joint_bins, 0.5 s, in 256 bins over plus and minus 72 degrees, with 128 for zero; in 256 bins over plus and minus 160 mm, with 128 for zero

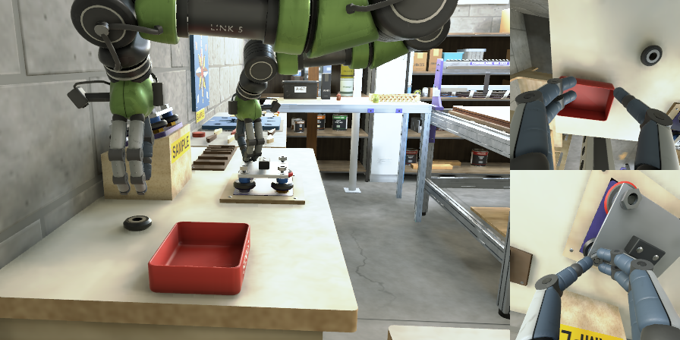R joints -21 17 68 -37 -69 -109, 583 -95 70, -1 0 -100, -75 66 1, 6, tips 0 -12 144, 12 11 146, -12 11 145. L joints 25 18 76 40 -96 90, 558 368 131, 0 0 -100, 37 -93 0, 54, tips 0 36 145, 12 -35 146, -12 -35 146. Torso joints 829. Base. Camera 176 871 291, 36 -90 -24, -93 -37 0

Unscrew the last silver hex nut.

135 122 136 171 154 48 0 128 128 128 128 128 128 128 128 128 128 128 128 128 128 128 109 128 128 128 128 128 128 128 128 128 128 128 128 128
